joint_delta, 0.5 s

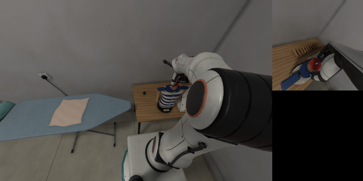R joints 24 -5 124 -44 41 51, 507 -251 376, 2 4 -100, 50 -87 -3, 47, tips 21 20 177, 21 113 178, 9 62 106, -14 58 93, -30 56 84. Torso joints 578. Base. Camera 17 146 921, 64 -8 -76, -13 -99 0

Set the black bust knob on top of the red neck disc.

R500476465525559431501t500500500i500500500m500500500r500500500l500500500 B500500500
